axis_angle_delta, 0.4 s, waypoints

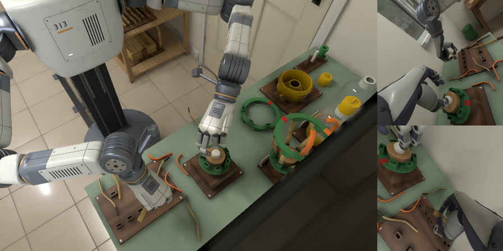R 598 -72 92, -20 -8 -98, 92 33 -22, 3, tips 17 32 107, 19 55 108, 7 44 67, -10 41 60, -21 40 54. L 596 124 160, 26 -14 -95, -36 90 -23, 37, tips 15 -20 124, 24 -69 125, 6 -74 125, -10 -40 66, -22 -39 60. Base. Camera 836 -132 812, -43 32 -85, 60 80 0

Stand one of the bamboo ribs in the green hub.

right position: 0.0 0.2 5.7; rotation: 0.40 -0.14 -0.90 4.6; gripper: 0.0; thumb: 0.0 0.1 -0.1; index: 0.1 -0.3 -0.2; middle: 0.0 0.0 0.0; ring: 0.0 0.0 0.0; little: 0.1 0.0 0.0
left position: -1.1 -1.7 -0.9; rotation: 0.58 -0.48 -0.66 18.8; gripper: 2.0; thumb: 0.0 -0.9 0.0; index: 0.0 0.6 0.0; middle: 0.0 1.1 0.0; ring: 0.0 0.0 0.0; little: -0.1 0.0 0.1
base: 0.0 0.0 0.0
